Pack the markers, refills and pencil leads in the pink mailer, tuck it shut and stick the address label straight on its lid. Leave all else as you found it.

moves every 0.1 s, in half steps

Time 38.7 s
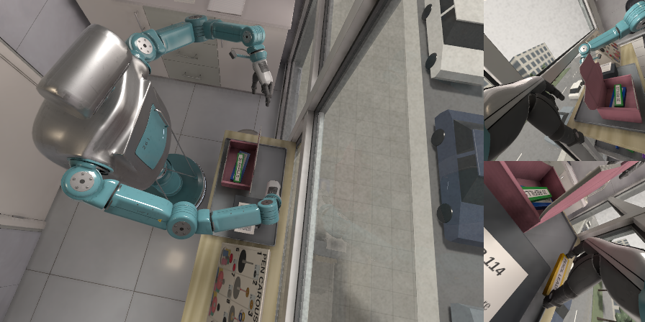C569 R538759310528596496515500599061t515496625i515601625m506544566e454707277 L521714400498593463447530579052t515500624i515407626m506457574e455702474

R476412460504500500500e481480432
R470410456e479480437
R466410458504500500500i500489502m500501499e477480442
R461410460504502500500
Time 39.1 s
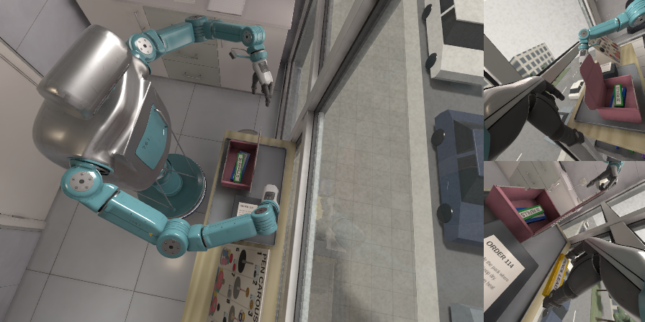C569 R532738301529596498515497599062t515495625i515600626m506544564e449703263 L521714399498593463447530579052t515500624i515407626m506457574e455702474

R454414463
R445420469503500501500
R438424477503500501500
R426436491503500501500
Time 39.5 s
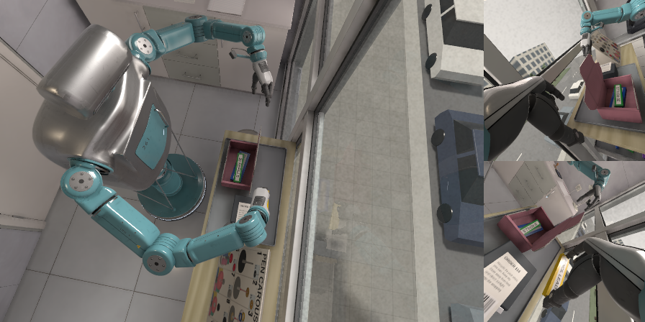C569 R520720294529596500516495599062t515495625i515600625m506545563e443700252 L521714399498593463447530579052t515500624i515407626m506457574e455702474

R421450508503500501500
R422478532
R431504552501502502500
R444530568499502503500
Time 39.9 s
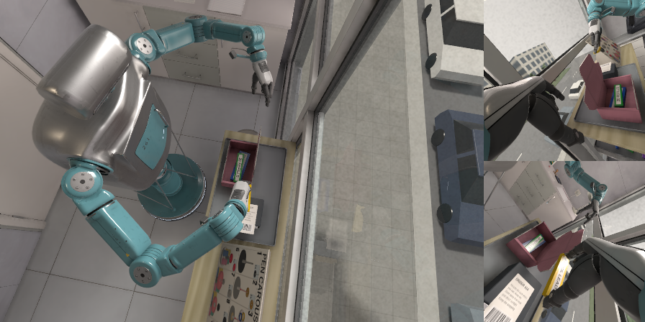C569 R504714300529596500517495598062t515495625i515600625m506545563e435702245 L521714399498593463447530579052t515500624i515407626m506457574e455702474

R457546577498502501500
R473556584498502501500t502512502
R485562585498502501500
R497566582498502501500
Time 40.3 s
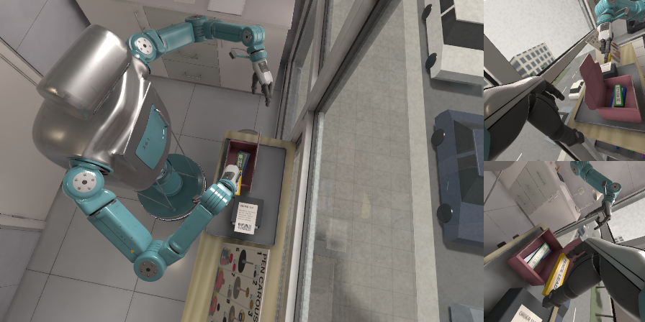C569 R497725317528596498519497598062t516495625i515600625m506545563e435709250 L521714399498593463447530579052t515500624i515407626m506457574e455702474

R503570577498502501500
R509570575497504499500
R512568569497504499500
R513562560497502499500t499512501
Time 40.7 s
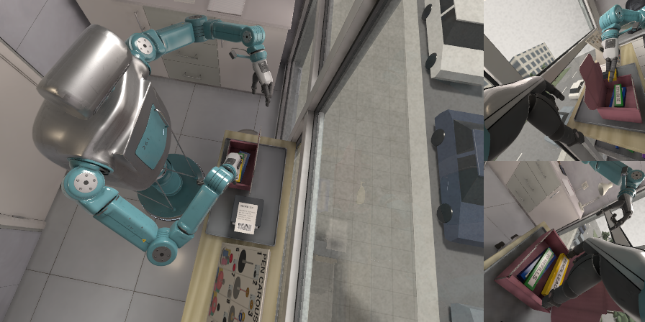C569 R498739331528596495521499598062t517495625i515600625m506545563e439717260 L521714399498593463447530579052t515500624i515407626m506457574e455702474

R512558547498502501500
R507550532
R504544520
R502534510
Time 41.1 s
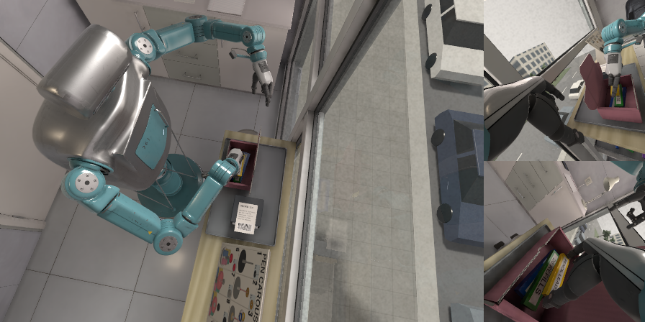C569 R500750340527596494522500598062t516496625i515600625m506545563e440721267 L521714399498593463447530579052t515500624i515407626m506457574e455702474

R501524502
R500512500
hold
hold
hold
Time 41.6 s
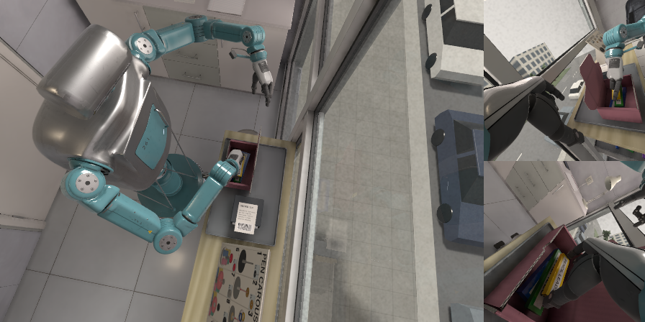C569 R501755341527596494522500598062t516496625i515600625m506545563e439723267 L521714399498593463447530579052t515500624i515407626m506457574e455702474

R499504498499502498500
R497510499t500509501i500491502
R497512499500502500500t500503501i500497501
R499508498t500499500i500501500
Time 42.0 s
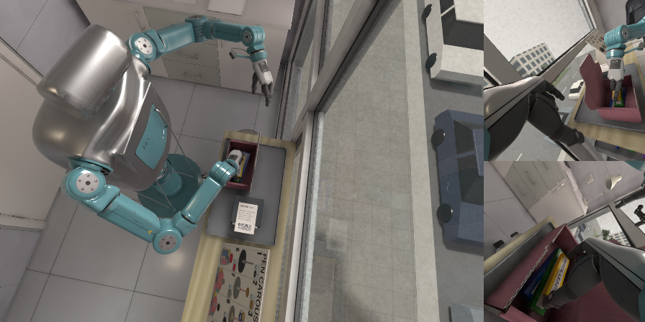C569 R500756341528596493523500597063t516495624i515601625m506545563e438723267 L521714399498593463447530579052t515500624i515407626m506457574e455702474

R500506500t500499500i500501500
R500504500t500499500i500501500
Rt500498500i500502499
R500502500t500495499i500504499m500500502
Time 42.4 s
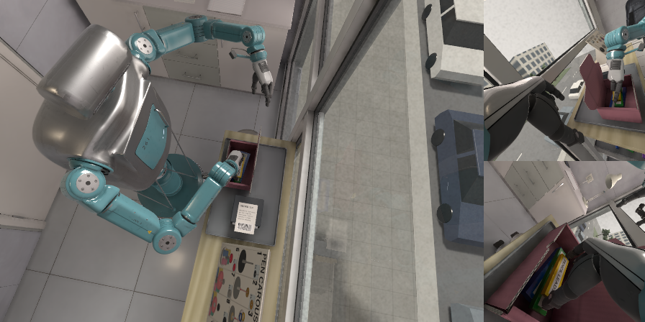C569 R501757341528596493523500597066t516493624i515602625m506545563e438724267 L521714399498593463447530579052t515500624i515407626m506457574e455702474

Rt500495499m500499506
Rm500498507
Rm500499507
Rm500500505
